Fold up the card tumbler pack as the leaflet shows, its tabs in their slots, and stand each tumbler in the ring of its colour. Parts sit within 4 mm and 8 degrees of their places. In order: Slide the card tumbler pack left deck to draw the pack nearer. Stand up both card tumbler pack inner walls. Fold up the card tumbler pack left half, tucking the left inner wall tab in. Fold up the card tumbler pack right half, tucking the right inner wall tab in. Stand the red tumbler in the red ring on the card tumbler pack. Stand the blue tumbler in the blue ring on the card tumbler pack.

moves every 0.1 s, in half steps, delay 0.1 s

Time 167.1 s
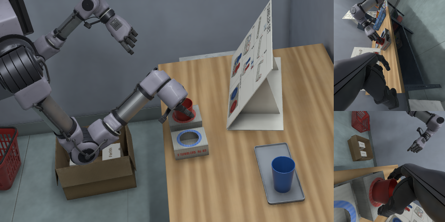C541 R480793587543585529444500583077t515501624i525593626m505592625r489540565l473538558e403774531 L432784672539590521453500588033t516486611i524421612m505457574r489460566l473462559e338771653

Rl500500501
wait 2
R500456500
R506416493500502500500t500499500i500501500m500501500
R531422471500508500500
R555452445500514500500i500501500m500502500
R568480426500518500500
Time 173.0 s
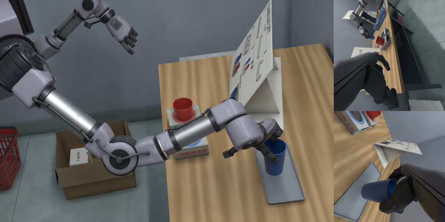C541 R544776515553585499502500600058t515509624i524583626m505583625r488542556l473539552e443743487 L432784672539590521453500588033t516486611i524421612m505457574r489460566l473462559e338771653

R415502559499484502500
R415502559502484501500
R415504559502484501500
R415504559502484501500
R415504559501484502500
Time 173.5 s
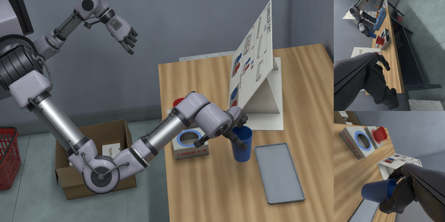C541 R522776531553585505488501599058t515509624i524583626m505583625r488543555l472540551e429751479 L432784672539590521453500588033t516486611i524421612m505457574r489460566l473462559e338771653

R415504559501484502500
R417504560502484501500
R414502561502484501500
R417502560499484502500
R417502560499484502500
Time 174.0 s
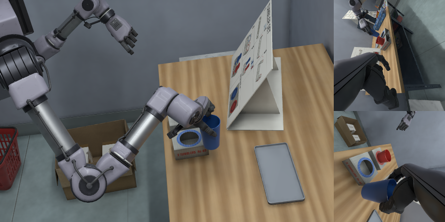C541 R499777547551585513475500597058t515509624i524583626m505583625r488543555l472540551e418758479 L432784672539590521453500588033t516486611i524421612m505457574r489460566l473462559e338771653

R417502558502484501500
R434502544502488501500
R467502522
hold
hold
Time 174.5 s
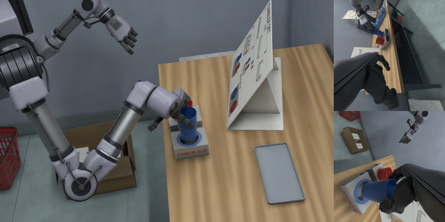C541 R484778558550585518466500594058t515509624i524583626m505583625r488543555l472540551e408767489 L431784672539590521453499588033t516486611i524421612m505457574r489460566l473462559e338771653

hold
R499524502
R501548502
R499562502
R500558500
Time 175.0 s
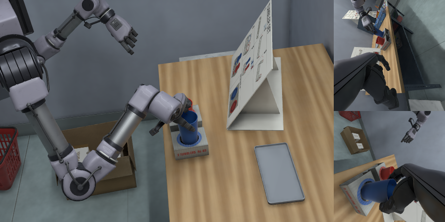C541 R484784558549585518466500594058t515509624i524583626m505583625r488543555l472540551e406769491 L432784672539590521453500588033t516486611i524421612m505457574r489460566l473462559e338771653

R500544500
R501530498t500511500i500494500m500494499
R500516500t500504500i500498500m500498500
Rt501500500i500501500m500501500
Rt501500500
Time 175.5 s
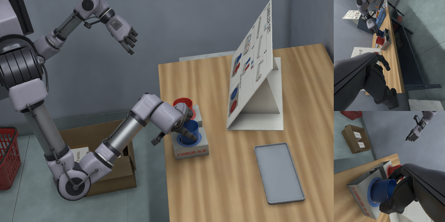C541 R484792558550585519466500594060t514508625i524583626m505583626r488543555l472540551e402771493 L432784672539590521453500588033t516486611i524421612m505457574r489460566l473462559e338771653

Rt501500500i500501500m500501500
Rt500499500i500501500m500501500
Rt500497500i500503500m500503500
Rt500493500i501506500m500507500r500499503l500499502
Ri501507500m500508500r500497506l500499504
Rr500498508l501498505
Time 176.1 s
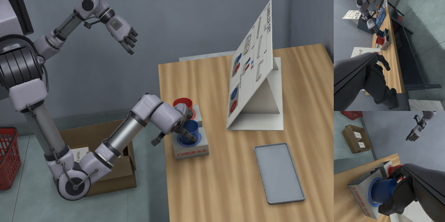C541 R484793558549585518466500594071t515503625i524589626m505589626r488542557l473539552e402771493 L432784672539590521453500588033t516486611i524421612m505457574r489460566l473462559e338771653

Rr500499506l500499505
Rr500500504l500499504
Rl500500503
Rr500500502
hold
R500494500
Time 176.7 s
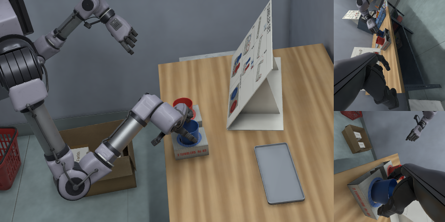C541 R484793558549585518466500594077t515500624i525592626m505593626r489540566l473538559e402771493 L432784672539590521453500588033t516486611i524421612m505457574r489460566l473462559e338771653

R500464500
R503434497
R511424484
R517432467
R525448447
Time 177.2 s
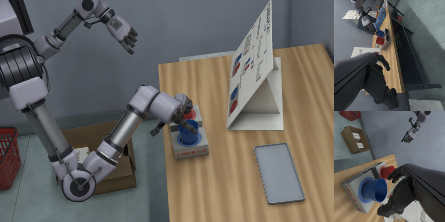C541 R485780556549585518466500594077t515500624i525592626m505593626r489540566l473538559e407768489 L432784672539590521453500588033t516486611i524421612m505457574r489460566l473462559e338771653

R534466431
R538476423
R534478429
R523486455
hold
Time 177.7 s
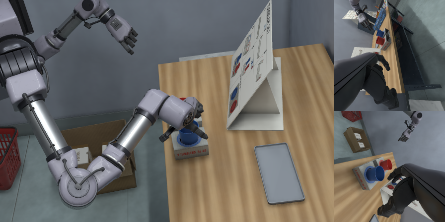C541 R494772539549585518466500594077t515500624i525592626m505593626r489540566l473538559e417743460 L432784672539590521453500588033t516486611i524421612m505457574r489460566l473462559e338771653

hold
hold
hold
hold
hold
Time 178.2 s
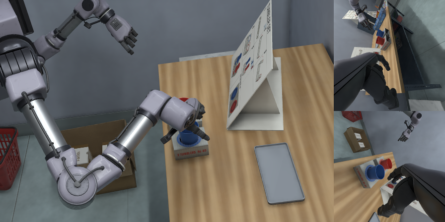C541 R494772538549585518466500594077t515500624i525592626m505593626r489540566l473538559e418739458 L432784672539590521453500588033t516486611i524421612m505457574r489460566l473462559e338771653

hold
hold
hold
hold
hold
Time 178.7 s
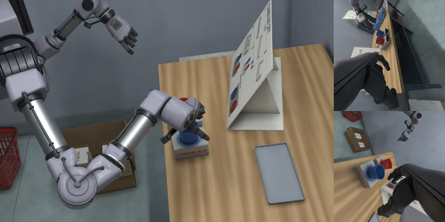C541 R494772538549585518466500594077t515500624i525592626m505593626r489540566l473538559e418739458 L432784672539590521453500588033t516486611i524421612m505457574r489460566l473462559e338771653

hold
hold
hold
hold
hold
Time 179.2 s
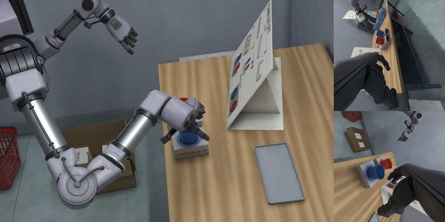C541 R494772538549585518466500594077t515500624i525592626m505593626r489540566l473538559e418739458 L432784672539590521453500588033t516486611i524421612m505457574r489460566l473462559e338771653

done
